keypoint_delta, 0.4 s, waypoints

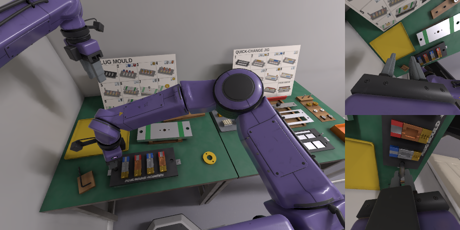R -227 506 214, -22 97 -12, 52 1 -85, 15. L -269 275 432, 0 100 0, 86 0 -51, 38. Base. Camera 596, 0 74 67, 100 0 0

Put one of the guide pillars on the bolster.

R499503498510501487494500512 L500500500 B500500500
